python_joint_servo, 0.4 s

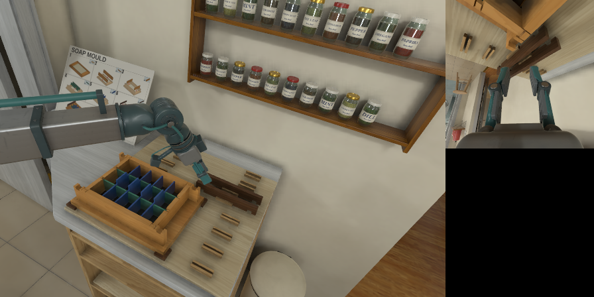R joints 41 92 117 116 -5 -63 10, 647 -536 129, 32 -37 -87, 76 65 0, 34. Torso joints 615. Camera 142 -755 639, 76 26 -60, 42 -90 13
arm.servo_j([0.711, 1.604, 0.117, 0.116, -0.085, -1.102, 0.173])
arm.gripper.move(0.034)
torso.move(0.615)

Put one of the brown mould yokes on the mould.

arm.servo_j([0.633, 1.581, 0.172, 0.171, -0.383, -1.222, 0.854])
